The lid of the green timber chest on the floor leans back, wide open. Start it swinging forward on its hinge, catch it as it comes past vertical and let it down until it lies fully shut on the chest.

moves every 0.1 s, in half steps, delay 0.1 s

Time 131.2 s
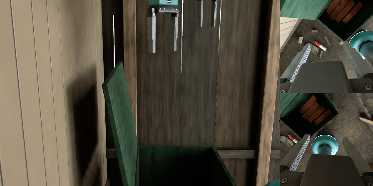C513 R566510560500600500572500570080e631458576 L516525470500600501572500569080e552475413

hold
R500504500 L500504500
R500516500e500516500 L500516500e500516500
R500532500e500532500 L500532500e500534500
R500546500e500544500 L500546500e500542500
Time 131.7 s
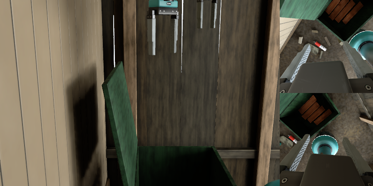C513 R566513560500600500572500570080e631462576 L517529470500600500572500569080e552479413

R500550500e500546502 L500550500e500542498
R500546500e500544502 L500546500e500540498
R500540500e500540500 L500542500e500538500
R500538500e500538500 L500538500e500538500
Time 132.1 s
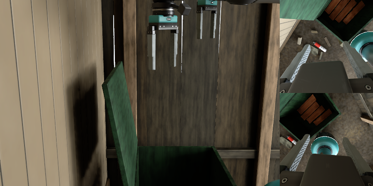C513 R566523560500600500572500570080e631471576 L517539470500600500572500569080e552487413

R500540500e500540500 L500538500e500540500
R500540500e500540500 L500540500e500540500
R500538500e500538500 L500538500e500538500
R500538502e500538500 L500536500e500538500
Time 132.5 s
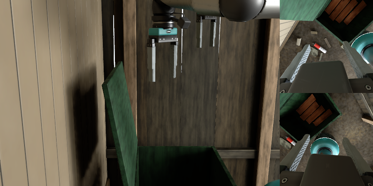C513 R566532560500600500572500570080e631480576 L516548470500600501572500569080e552496413

R500530502e500534498 L500530500e500538500
R500518500e500524498 L500518500e498532502
hold
hold
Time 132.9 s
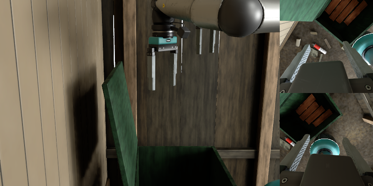C513 R566536560500600500572500569080e631485576 L517552470500600500572500569080e552502413

hold
hold
E500488
hold
hold
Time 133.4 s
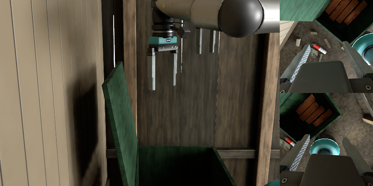C513 R566536560500600500572500570080e631485576 L516552470500600500572500569080e552502413

hold
hold
hold
L500500500500500500460
R492502500498502504500 L494498504500500500460
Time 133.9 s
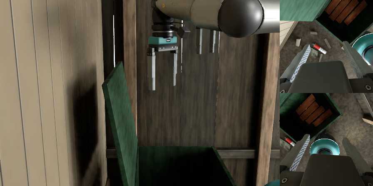C513 R566536560500600500572500570080e631485576 L517552470500600500572500569079e552502413

R480502501496506508500 L488494508500500502460
R462506501493510516500 L475488515500498504460
R446508500491514524500 L465482519500496506460
R438510502491518528500 L461480523502496508460
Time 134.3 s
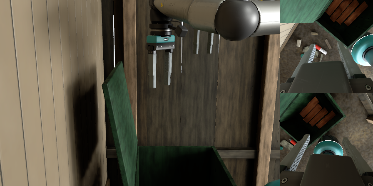C513 R560537560492600496575509566080e631487576 L513550473498600500571501570044e549506418

R436508502489520528500 L459480523502498508460
R434508500489518530500 L457480525500498508500
R434508502489518530500 L455482527500498508500
R434508502489518530500 L455484525500496510500e483504539
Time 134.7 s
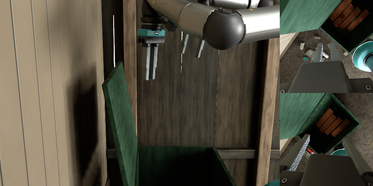C513 R546539560470595491579530553080e630491577 L504546478493600501570504571008e545510427

R434506502489518530500 L455484523500496510500e485496536
R436506502489518530500 L455486525500496510500e485494538
R436506504489518530500 L455488527500498508500
R436506502489518528500 L455488527502498510500
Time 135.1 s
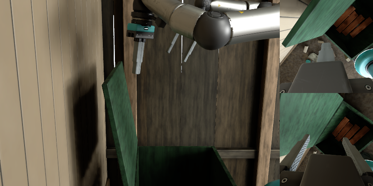C513 R532541561450586489577550539080e629497576 L494542483486599501567509573000e541509436

R436506502489518528500 L455490527502496510500
R436504504489518530500 L455490527502496510500
R436506506489518530500 L455492527500496510500
R436506506489518530500 L453496524500496510500
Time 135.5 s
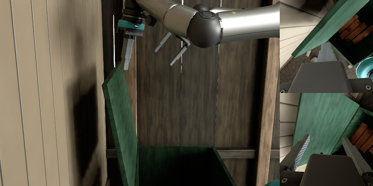C513 R519542561432572491569568524080e626503574 L485540489480598501565513575000e539509444

R438504506489520530500 L453498526502496510500
R438504506489520530500 L453498526502496510500
R438504506489518528500 L453498524500496510500
R444504506491516526500 L457502523500498510500
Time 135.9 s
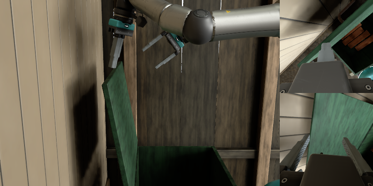C513 R505543562417556496555583509080e622509568 L474539494473596501562517577000e538507454

R454502504493514522500 L465504521500498510500
R468502503495510516500 L476502513
R480500503496506510500 L484502509500498504500
R490500502498504506500
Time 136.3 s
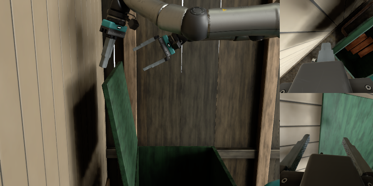C513 R496544563410544501544590500080e618513563 L468540498468595500560520578000e538505460

hold
hold
hold
L494516500
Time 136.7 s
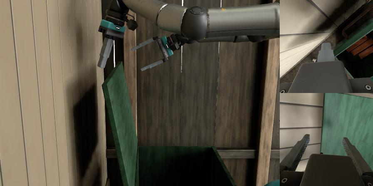C513 R496544563409542502542591499080e618514563 L467540498467595500559521578000e538505460

R500500500 L488534500
L488550500
L492556500
L502550500
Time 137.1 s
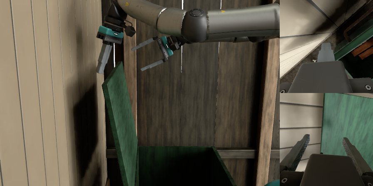C513 R496544563409542502542591499080e618514563 L465548498468595500559521578000e538509460

L512536500
L526516499502500502500
L542500497502500504500
L558494498500500504500
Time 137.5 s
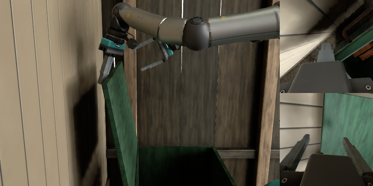C513 R496544563409542502542591499080e618513563 L469554498466594501559521578000e539514453

L570494498498500504500
L570498498500500504500e510508444
R504500500 L566500498500500504500e510502450
R524504499 L554502498500500504500
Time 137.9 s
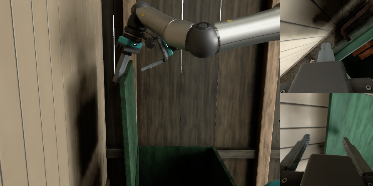C513 R496544563409542502542591499080e618514563 L483552498462593501558523578000e541516442

R548510500 L544502497500500504500
R576516501 L544504497
R594520497500500502500 L548504498500500502500
R600526497 L554494500500500504500
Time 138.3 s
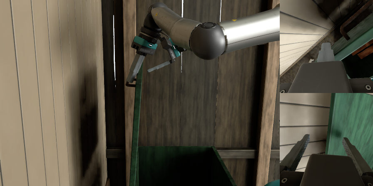C513 R508545563409542502542591499080e632520575 L493553498460592501557524578000e542516436

R600532497 L556480500500500504500
R596538497500498502500 L560464500500500504500
R592542497 L560454498500500502540
R586548497500500504500 L554446500500500502540e494472504
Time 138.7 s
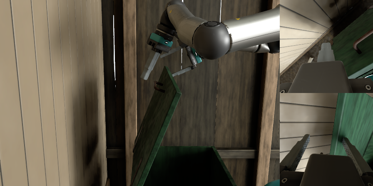C513 R529553563409541502541591499080e651530582 L506547497457590501557526578000e543515434

R582552497 L546444500500500500540e492462506
R578556497e586556487 L534452499500500498540e494466504
R574560496500498504500e589568467 L524464499500500498540e496474504
R570564496500498506500e590576449 L516476501500500500540e498480504
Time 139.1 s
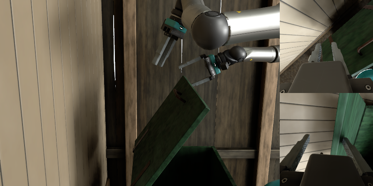C513 R549565562409541502541591499080e671542580 L515536497457590501557526578033e542508434

R566568496e584572439 L510486498500498500540e498486502
R560570496500500508500e576560437 L504494498500500500533
R556572498e568546440
R552576498500498508500e558538444
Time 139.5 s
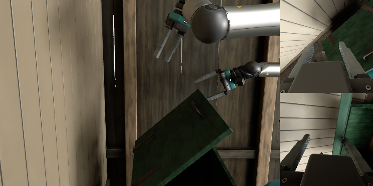C513 R564581562408539503539592499080e688554568 L517534497456590501556527578069e542506434

R546578498e546532446
R542580497e534526451
R536582499500500506500e521518461
R532586499500500508500e507514474
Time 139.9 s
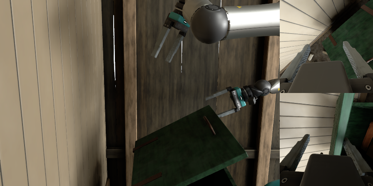C513 R575601562408538502538592499080e696559558 L517534497456590501557527578080e542506434

R528588501
R522586501
R516578503500502502500e468506507 L500500500
R510558502
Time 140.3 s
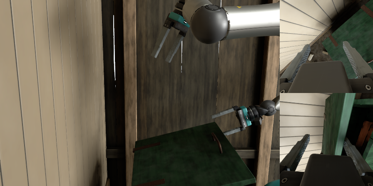C513 R582621561406535501535594499080e692561558 L517534497456590501557527578080e542506434

R504540504
R502518504500500502500
hold
hold
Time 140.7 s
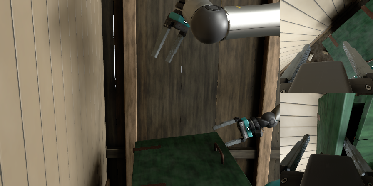C513 R583629561406534501534594499080e688562558 L517534497456590501557527578080e542506434

hold
R500510502
R504526498
R508530498
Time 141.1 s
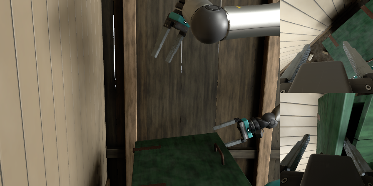C513 R583632561406534502534594499080e686562557 L517534497456590501557527578080e542506434

R512528498
R512526500
R510524500
R506520500
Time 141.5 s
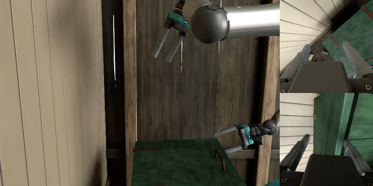C513 R585638561406534501534594499080e681564555 L517534497456590501557527578080e542506434

R504516500
R504512502
R506514502500502498500
hold
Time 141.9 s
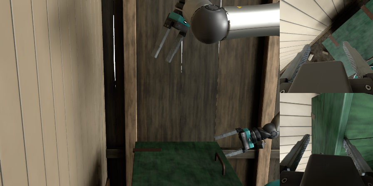C513 R585641561406533502533594499080e679565554 L517534497456590501557527578080e542506434

hold
hold
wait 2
R502502500
hold
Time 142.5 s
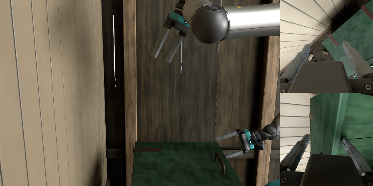C513 R586642561406534502534594499080e679565554 L517534497456590501557527578080e542506434

hold
hold
R512500498
R528494499
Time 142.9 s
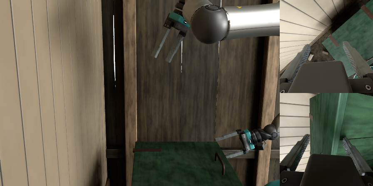C513 R587643561406534502534594499080e679565554 L517534497456590501557527578080e542506434

R550474500
R562452498e587468527
R556430496
R538414495
